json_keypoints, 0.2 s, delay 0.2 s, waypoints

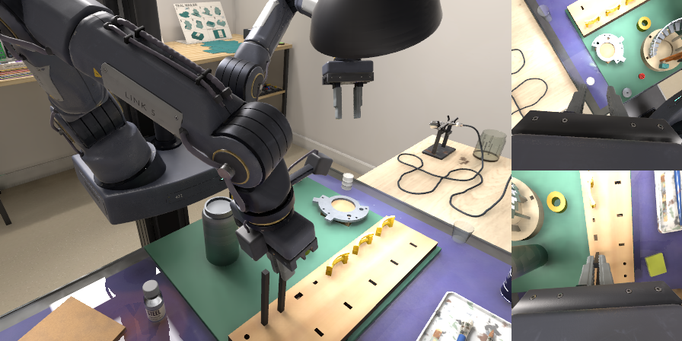R 559 -109 122, 0 26 -97, 100 -2 0, 8. L 360 301 199, 35 -24 -91, -57 -82 0, 35. Base. Camera 795 -361 488, -66 56 -51, 65 76 0
{"right": {"points": [558.8, -140.0, 238.4, 545.4, -108.7, 122.5, 573.0, -109.3, 122.5]}, "left": {"points": [317.9, 330.6, 307.5, 343.8, 278.8, 198.9, 375.2, 323.9, 198.8]}, "base": [0.0, 0.0, 0.000]}

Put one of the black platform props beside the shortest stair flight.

{"right": {"points": [558.2, -139.9, 252.3, 544.9, -108.6, 136.4, 572.6, -109.1, 136.4]}, "left": {"points": [318.0, 330.7, 308.3, 343.9, 279.5, 199.3, 374.9, 324.8, 199.3]}, "base": [0.2, 0.1, 0.000]}
